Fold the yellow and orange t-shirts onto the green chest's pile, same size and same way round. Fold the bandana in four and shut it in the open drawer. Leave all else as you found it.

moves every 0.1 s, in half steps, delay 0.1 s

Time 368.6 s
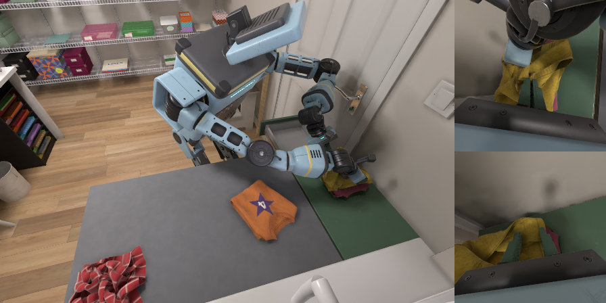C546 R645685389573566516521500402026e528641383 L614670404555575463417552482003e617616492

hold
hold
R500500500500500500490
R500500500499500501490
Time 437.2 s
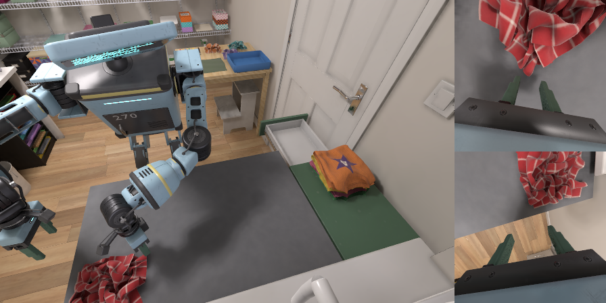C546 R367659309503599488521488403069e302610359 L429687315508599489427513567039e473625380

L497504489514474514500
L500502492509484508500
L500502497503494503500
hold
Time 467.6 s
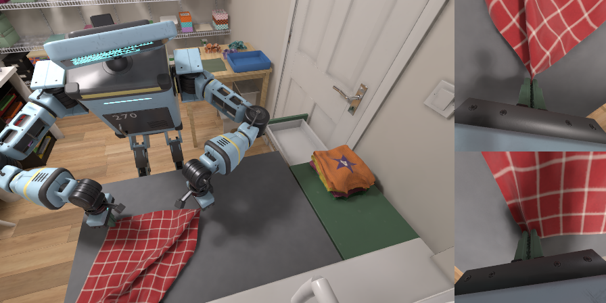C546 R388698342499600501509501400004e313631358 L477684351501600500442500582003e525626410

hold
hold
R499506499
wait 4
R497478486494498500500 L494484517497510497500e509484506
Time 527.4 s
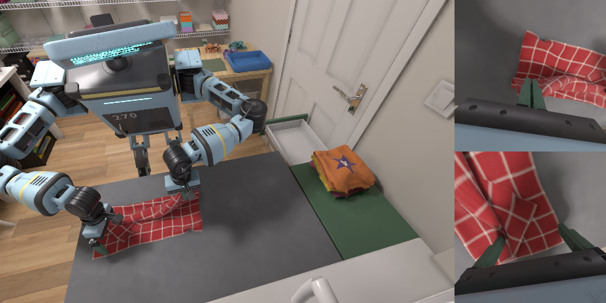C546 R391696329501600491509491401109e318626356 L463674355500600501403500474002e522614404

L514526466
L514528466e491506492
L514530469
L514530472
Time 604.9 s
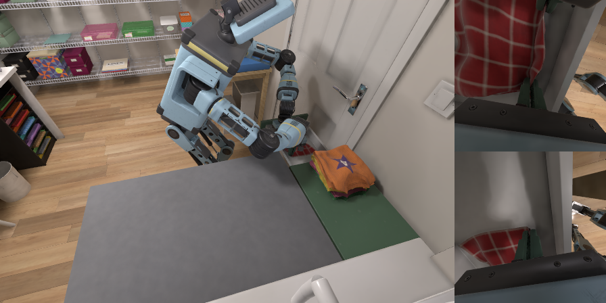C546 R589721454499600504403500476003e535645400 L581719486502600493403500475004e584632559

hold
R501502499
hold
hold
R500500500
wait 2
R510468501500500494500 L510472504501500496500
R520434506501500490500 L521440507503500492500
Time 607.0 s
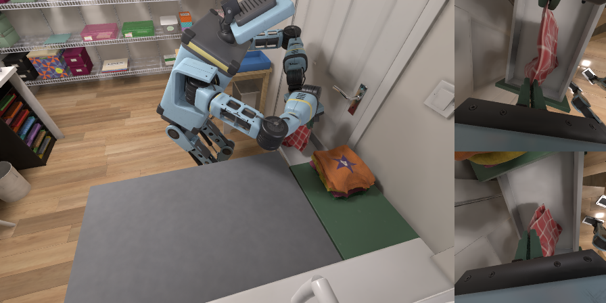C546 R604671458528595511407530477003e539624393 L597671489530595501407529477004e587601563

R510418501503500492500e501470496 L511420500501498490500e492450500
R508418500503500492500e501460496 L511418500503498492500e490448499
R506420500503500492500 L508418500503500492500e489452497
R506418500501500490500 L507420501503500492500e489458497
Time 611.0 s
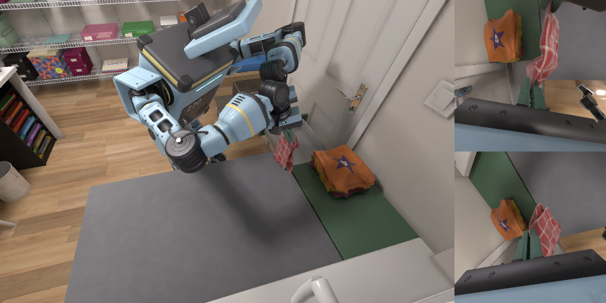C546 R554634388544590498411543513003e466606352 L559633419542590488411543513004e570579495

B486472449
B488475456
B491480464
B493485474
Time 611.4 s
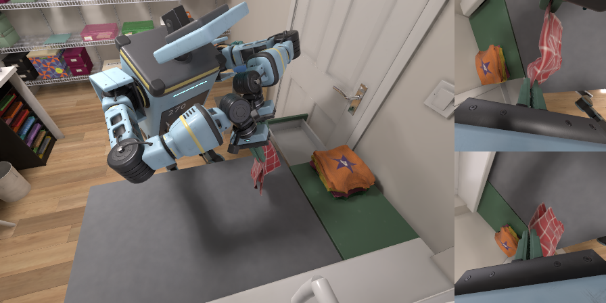C546 R525634366543590491414544527003e433606344 L535633397540590482414544526004e558579470

B496491484
hold
hold
hold
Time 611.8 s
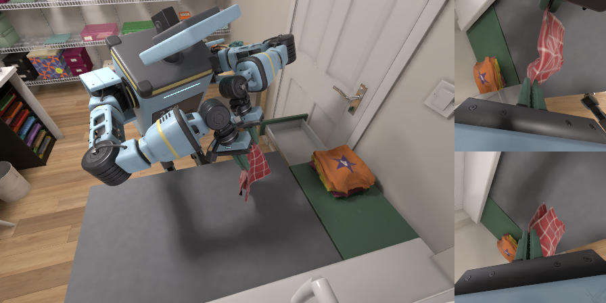C546 R514634359542590489416544531003e421606343 L526633390539590479416544531004e553579461

hold
hold
hold
hold
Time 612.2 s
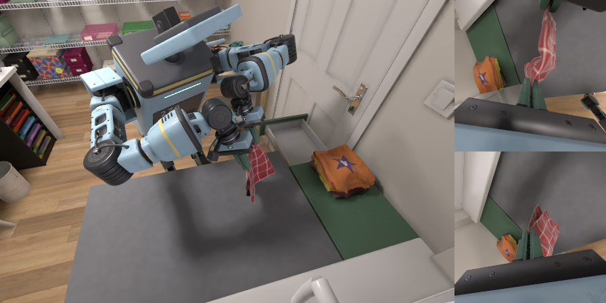C546 R515634360542590489416543531003e422606343 L527633390539590479415543531004e553579462

hold
R513506493508502497500 L516494493
R527510484517504494500 L528490486
R532516481520504491500 L534488480500502500500
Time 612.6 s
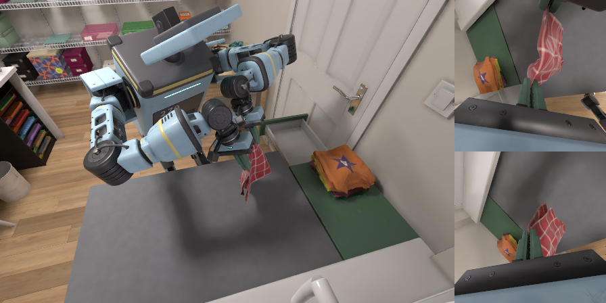C546 R516634359543590490416543533003e422607343 L528633389539590479415544531004e553580462

R532516481520504491500 L532488479
R531516483520502491500 L532488479
R531516483520504491500 L531490477499502499500
R530520481520504491500 L531490477
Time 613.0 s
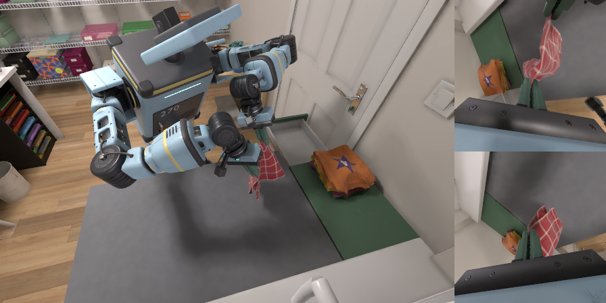C546 R523638355548588502419543541003e424612344 L535630385538590479416543532004e554580462

R531520483520504491500 L530490476
R530522484520502491500 L528490474
R530522484520500491500 L527492473504502499500e489494486
R531524486520500491500 L524492470
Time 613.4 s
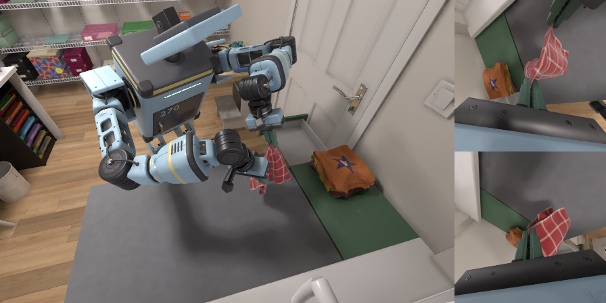C546 R530642352553584514423540550003e426617345 L542629380539590479416544532004e553581461

R532528487520500491500 L522490466504500496500
R531530486520500491500 L521492465504500496500
R530528487518500493500 L520492466504500499500
R517518491511500494500 L513494479
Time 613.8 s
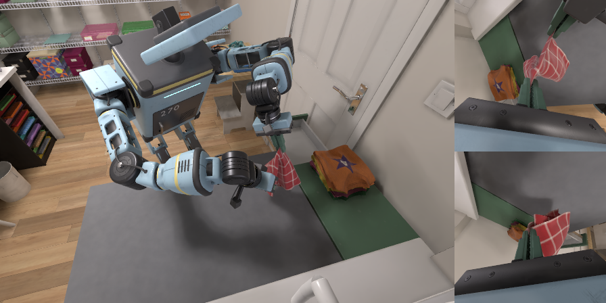C546 R537647349558577527425537555003e431622348 L547627373540590482417544534004e549581455

R506508497
L499496501499500499500
hold
R500502500499502501500
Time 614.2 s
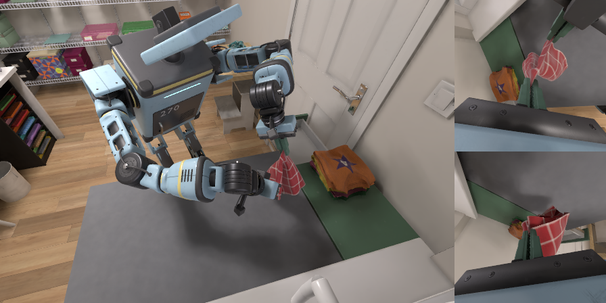C546 R539649348560574531426536557003e433624350 L548627370540590483417543535004e548581453

hold
R499502499
hold
hold
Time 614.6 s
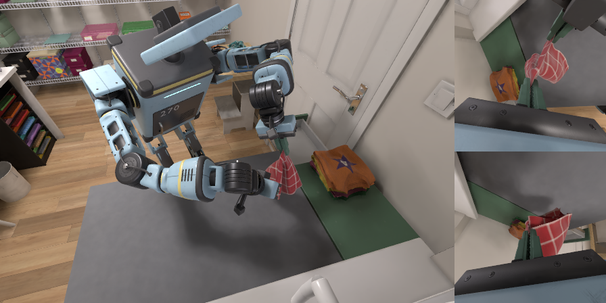C546 R539650348560574531427536558003e432624350 L548627370540590483417544535004e548581453

hold
hold
hold
hold
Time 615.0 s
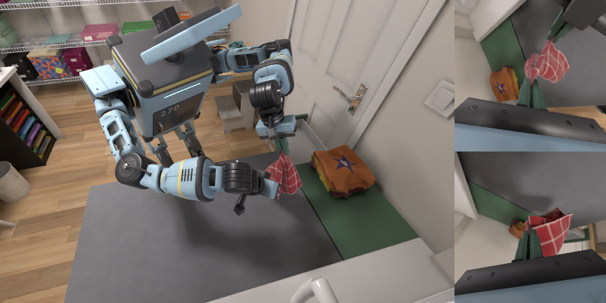C546 R539649348560574531427536558003e432624350 L548627370540590483417544535004e548581453

hold
hold
hold
hold
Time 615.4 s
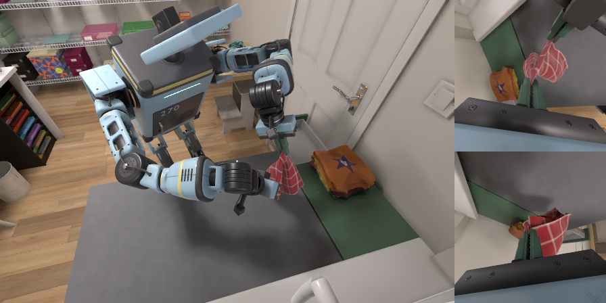C546 R539649348560574531427536558003e432624350 L548627370540590483417544535004e548581453

hold
hold
hold
hold
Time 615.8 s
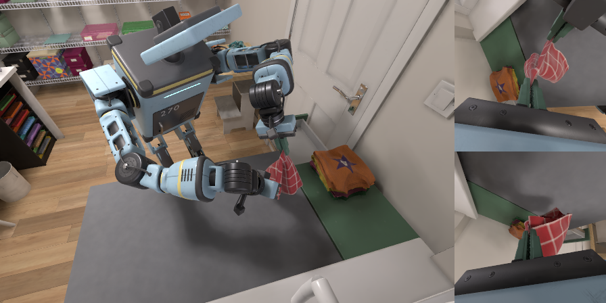C546 R539649348560574531427536558003e432624350 L548627370540590483417544535004e548581453

hold
hold
hold
hold
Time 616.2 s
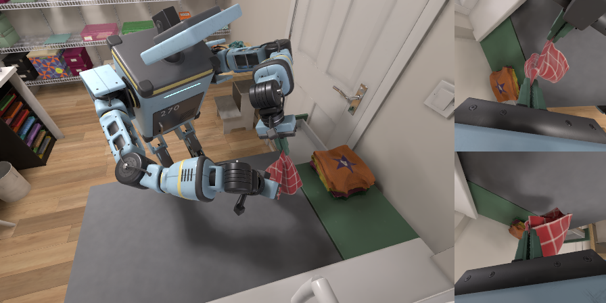C546 R539649348560574531427536558003e432624350 L548627370540590483417544535004e548581453

hold
hold
hold
hold
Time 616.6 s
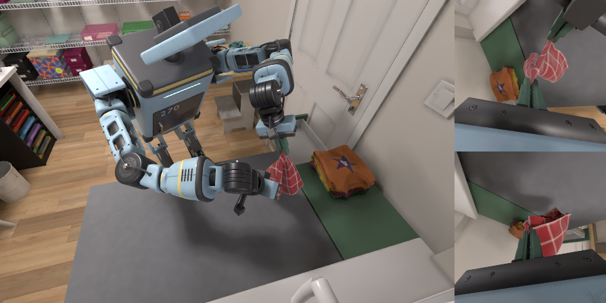C546 R539649348560574531427536558003e432624350 L548627370540590483417544535004e548581453

hold
hold
hold
hold
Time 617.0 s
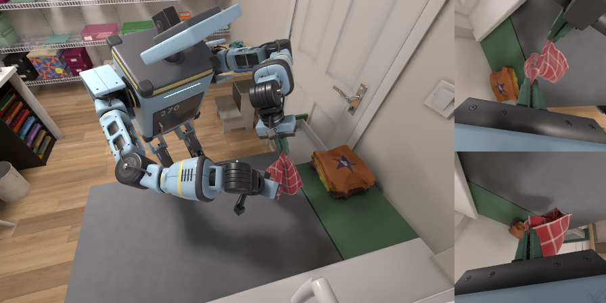C546 R539649348560574531427536558003e432624350 L548627370540590483417544535004e548581453

hold
hold
hold
hold
R486518506 L483516506
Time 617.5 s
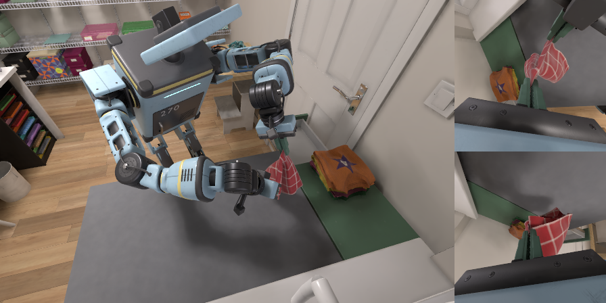C546 R539649348560574531427536558003e432624350 L548627370540590483417544535004e548581453

R472536511 L465536513
R465544513 L455544517
R466540514497498503500 L455540517e501506499
R466540514496494504500 L453540519501494501500
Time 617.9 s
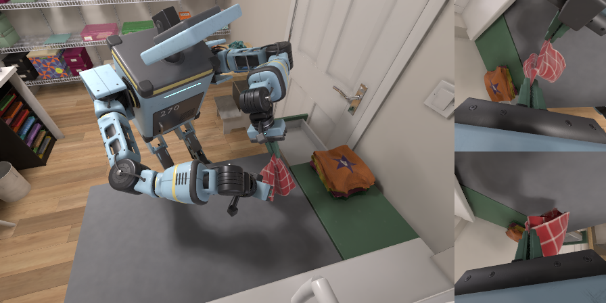C546 R533656351560574530426536557003e427628348 L541634373541590483417544534004e548583453

R465538516496490504500 L452538520500490503500
R463536514496488504500 L451536521500490503500
R463534514496488504500 L451534521501490504500
R463532514494488503500 L451534521503490503500
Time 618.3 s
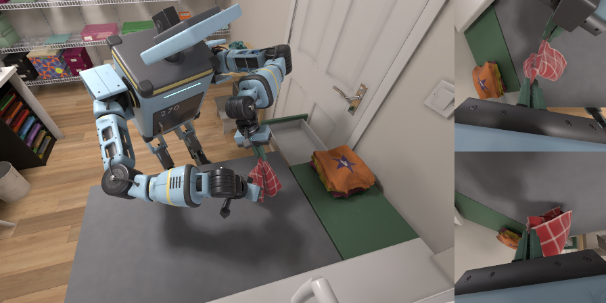C546 R525665354555577532421535550003e419634346 L529643378540591487414542528004e547586450

R463532514494488506500 L451534521501490501500
R463532514494488506500 L451534521500488503500e489506486
R466530514496486504500 L452534523501488504500
R466532514494486506500 L452534523501488504500
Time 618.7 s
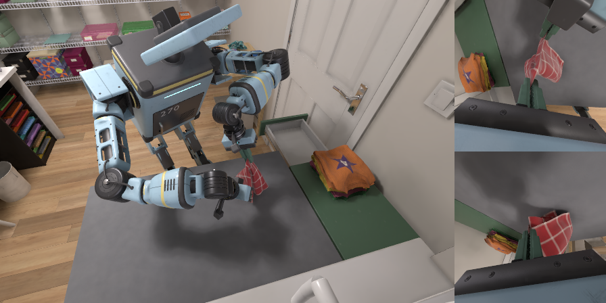C546 R518671357550580534416535542003e415636345 L520650382540591490411541522004e545588447

R468528513493486504500 L452534520500488506500
R468530513492484506500 L452536520499486507500
R469528514490482510500 L452536520499486507500
R469528514490480510500 L453538521499484507500
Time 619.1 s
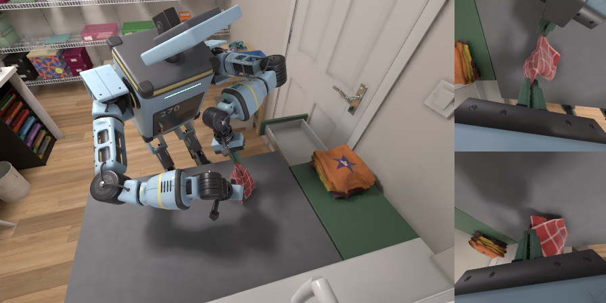C546 R511677360543583535411533530003e410638345 L510657386537593494408537513004e543592444

R470526513489480509500 L455538520497484508500
R469526511489482509500 L456538519499484510500
R472524511489482509500 L455536520499484510500e490524487
R472524511489480509500 L455536520497484508500e486518486
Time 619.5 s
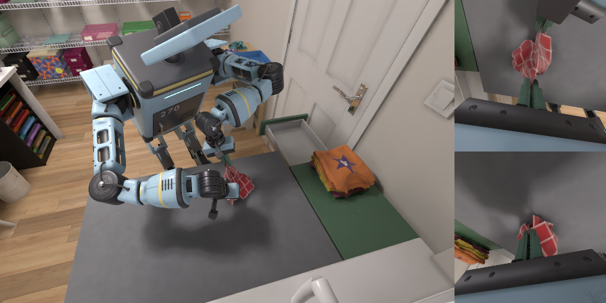C546 R504683363532589534405529514003e409638344 L500666390531595497405531501004e541597440

R473522513489480509500 L458536517497484508500
R470522513489482509500 L460536517499486510500
R472520511489482509500 L460536517497486511500
R472518511487484510500 L462534516496486510500
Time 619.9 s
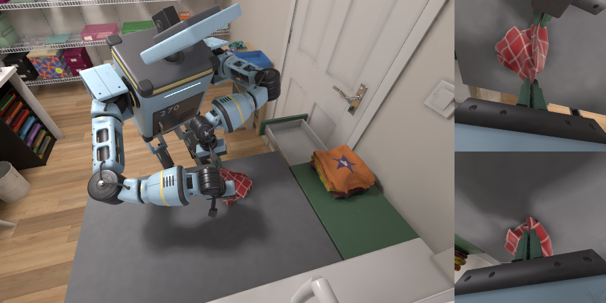C546 R497688366521593529403523496003e408637344 L490674394525597498404524488004e538604437

R473516513487484510500 L463532517494486511500
R475516511486484509500 L465532516494486514500
R475516511486484509500 L466532514496488513500
R473514513484484510500 L466532514494488511500
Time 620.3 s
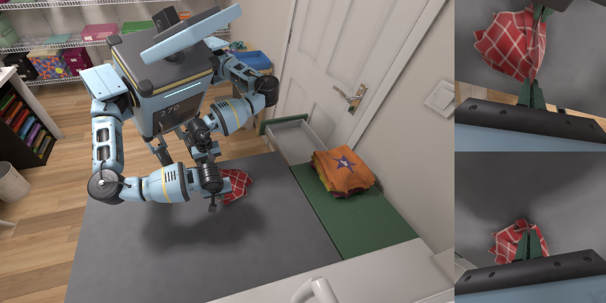C546 R492691368513597522403516484003e409637344 L483681397517598497404516479004e538609437

R475514511486484511500 L466530514494486511500
R475514511486484511500 L469530514493486513500
R476512510486486509500 L473526513494488511500e503520503
R483508509492492506500 L483516509
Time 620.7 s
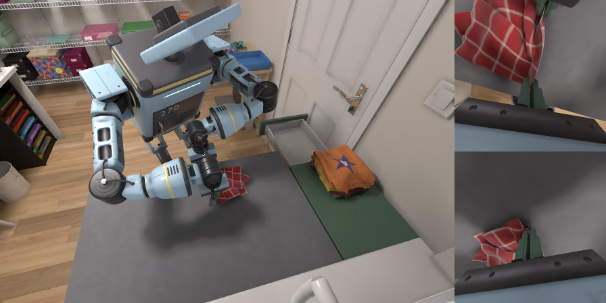C546 R486694370503599513404507472003e410636344 L476687400510599493405507470004e538615437

L493506501500498503500
hold
hold
hold
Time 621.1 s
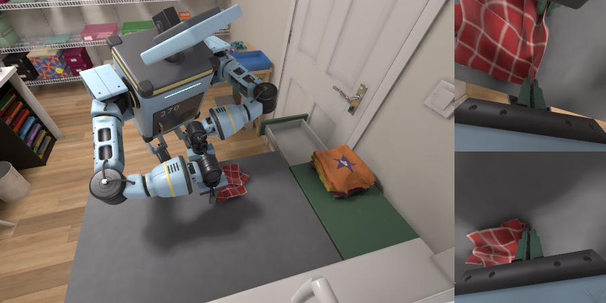C546 R485694371501599510405504469003e410636344 L475689401508599493405505468004e537617437

hold
R496494499500498500518
R493484496500498500522
R494478494
R499476496497500500505
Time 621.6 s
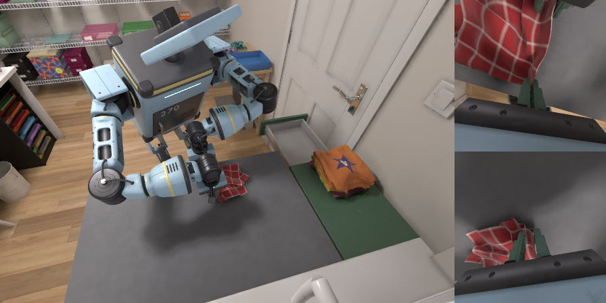C546 R484692370501599510405504469025e409635343 L475689401508599493405505468004e538617437

R503478494496500501500
R506480491496500501500
R507488484494500500500
R508496480493500501503
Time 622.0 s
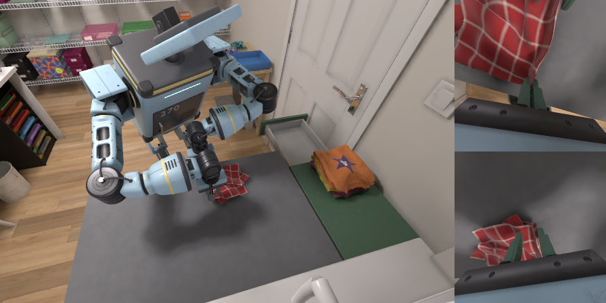C546 R484688369501600508405503468030e410633343 L475689401508599493405505468004e538617437

R510502479494500503500
R513502479496500501500
R513502479496500501500
R511502480
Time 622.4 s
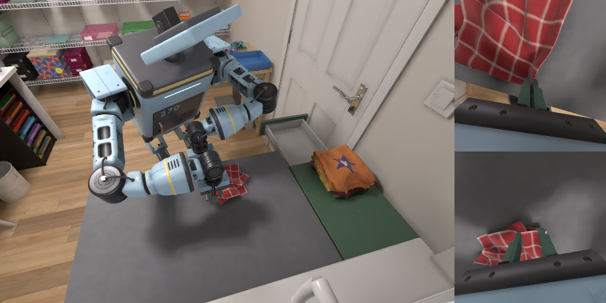C546 R487688364499600504405501468033e413631343 L475689401508599493405505468004e538617437

R507502487497498500500
hold
hold
hold
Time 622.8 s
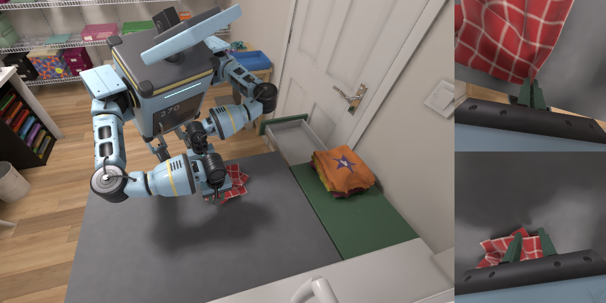C546 R488688362499600502405500467033e413631343 L475689401508599493405505468004e537617437

hold
R501518499499502501500e504500501
R501534499497502503500
R501540499496500504500
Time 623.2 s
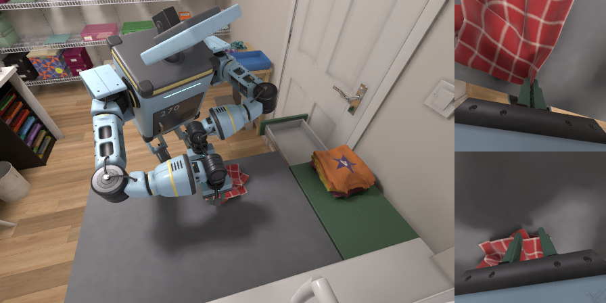C546 R488691362498600501405499468033e414631343 L475689401508599493405505468004e537617437

R500538497496500504500
R501524499
hold
R500500500
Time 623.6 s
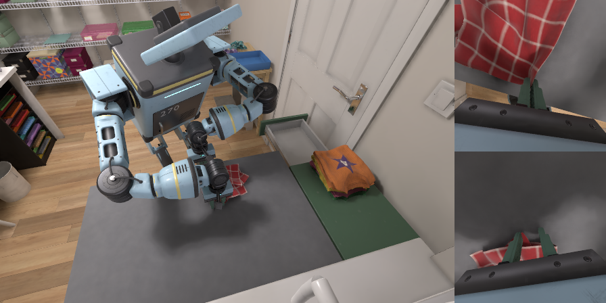C546 R488697361496600499405496468033e416634345 L475689401508599493405505468004e537617437

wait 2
R500502500
R500502500499500499500
R500504500
hold
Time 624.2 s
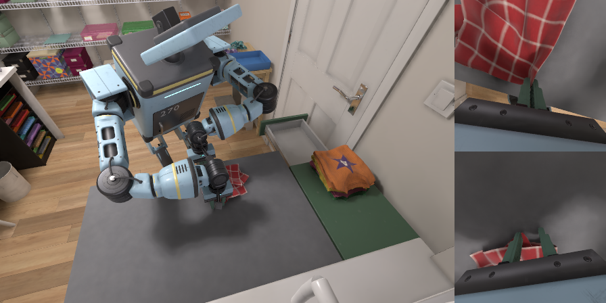C546 R488697361497600498405496468033e415634345 L475689401508599493405505468004e537617437

R500504500
R499504499
R493504493
R486502486
R482502485
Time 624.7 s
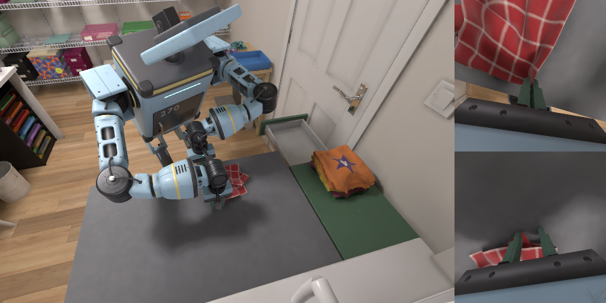C546 R488697361497600499405497468033e414634344 L475689401508599493405505468004e538617437

R482504487
R482502490
R482502490
R482502490
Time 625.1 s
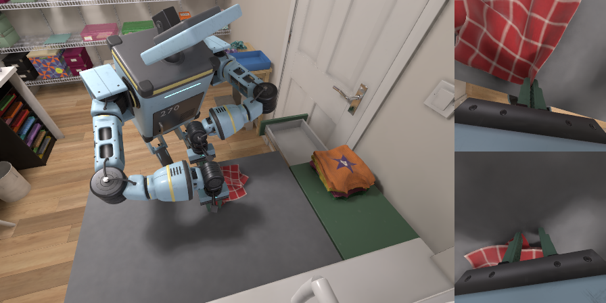C546 R485697359497600499405497468033e411634343 L475689401508599493405505468004e538617437

R482502493
R482502493
R480502492
R480502492
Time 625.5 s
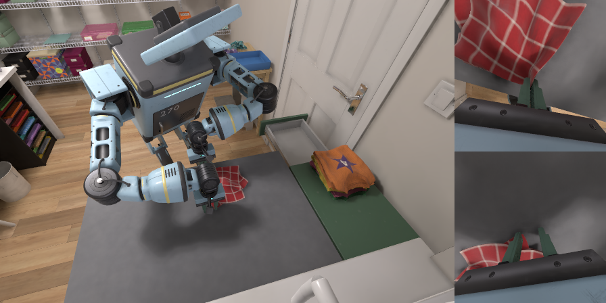C546 R481697357497600499405497468033e407634342 L475689401508599493405505468004e538617437

R482502493
R489502494
hold
hold
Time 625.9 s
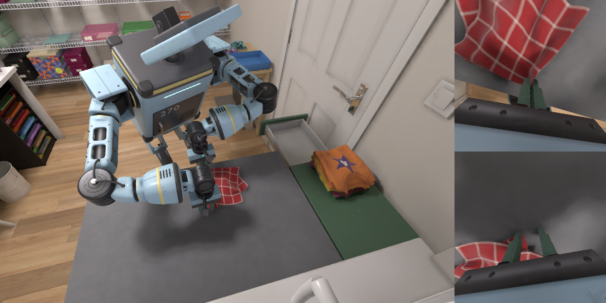C546 R477697356497600499405497468033e404633342 L475689401508599493405505468004e538617437

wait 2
R500490500
R503478500500504500503
R511474506501508496500
R518480510503510494500
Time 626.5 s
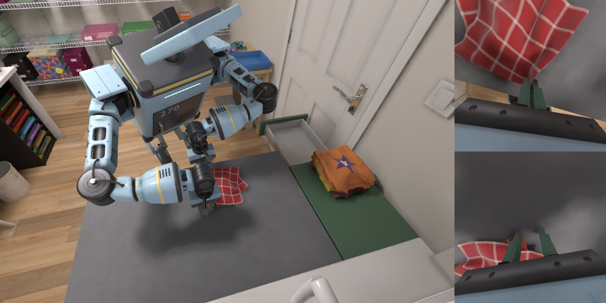C546 R478695356497600499405497469036e404632341 L475689400508599493405505468004e537617437

R524490515501510493500
R524496515501508493500
R516500513
hold
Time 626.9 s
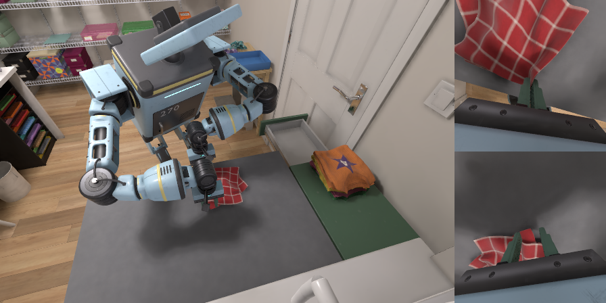C546 R482693358502600500403502476036e406633342 L475689401508599493405505468004e537617437

hold
hold
R504508501
R507516504501500499500
R509520506501498499500
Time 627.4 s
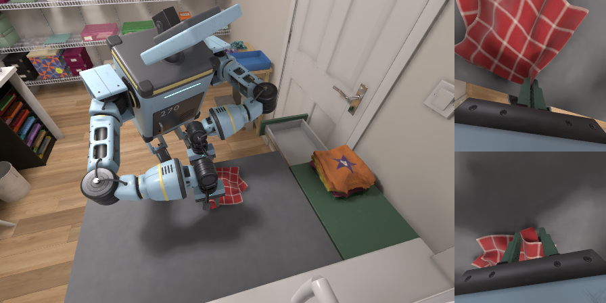C546 R483693359502600500403502476036e406633342 L475689401508599493405505468004e537617437

R507520504500498497500
hold
R501504501
R500500500500500500497
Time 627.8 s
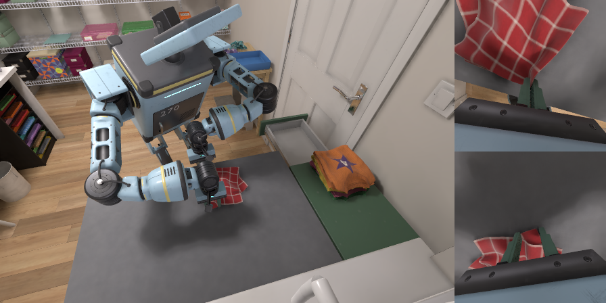C546 R484697360504600501403504475036e407635343 L475689401508599493405505468004e538617437

hold
hold
R500500500
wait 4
R503500500
hold
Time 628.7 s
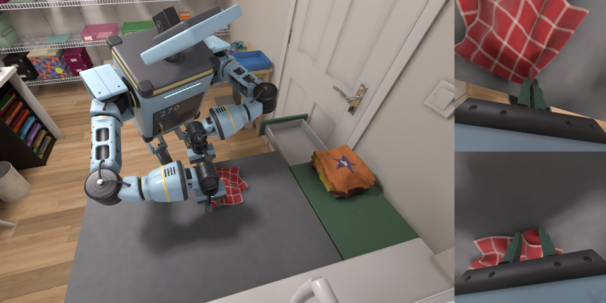C546 R484697360504600501403504475033e407635343 L475689401508599493405505468004e538617437

hold
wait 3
R500502500500498500500
R500504500
R500506500
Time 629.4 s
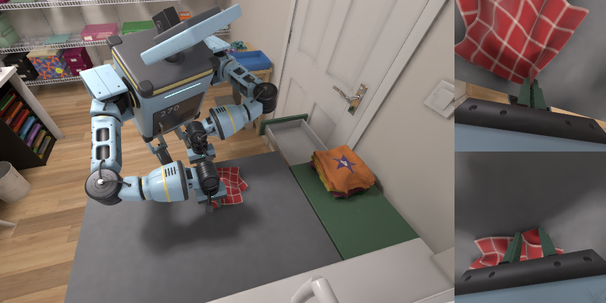C546 R485697360504600501403504475033e407635343 L475689401508599493405505468004e538617437

R500506500
R500506500
hold
hold
R500504500
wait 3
R500504500501500499500
R500506500500500497495
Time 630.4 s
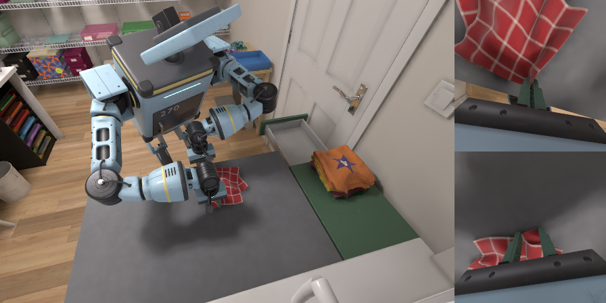C546 R485698360504600501403504474033e407636343 L475689401508599493405505468004e537617437

R503504500
R504504501501500499490
R506504500
R504504501500500500496
